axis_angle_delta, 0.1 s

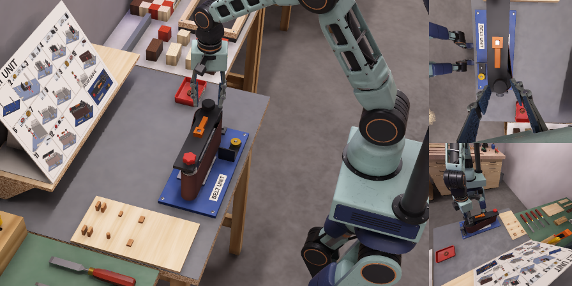R 499 -107 172, -1 0 -100, 96 28 -1, 54. Base. Camera 96 1234 1400, 19 -68 -71, -95 -30 3

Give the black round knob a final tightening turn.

position: -0.1 0.1 -0.9; rotation: -0.16 -0.99 0.00 0.7
base: 0.0 0.0 0.0
